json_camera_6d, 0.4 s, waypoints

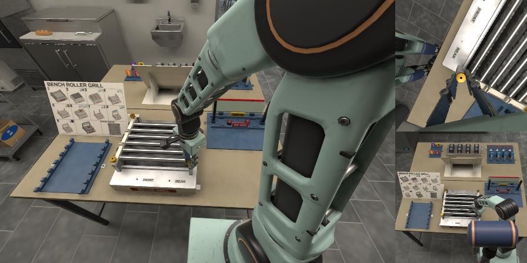R -29 119 631, 0 65 76, -67 -57 48, 24. Base. Head 3 50. Camera 716, 0 -65 -76
{"arm": {"position": [-0.029, 0.119, 0.631], "rotation": [-0.745, 0.508, -0.433, -0.668, -0.570, 0.479], "gripper": 0.024}, "base": [0.000, 0.000, 0.000], "head": [0.052, 0.869]}

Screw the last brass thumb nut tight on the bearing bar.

{"arm": {"position": [-0.029, 0.119, 0.630], "rotation": [-0.942, 0.255, -0.219, -0.336, -0.721, 0.607], "gripper": 0.015}, "base": [0.000, 0.000, 0.000], "head": [0.053, 0.869]}
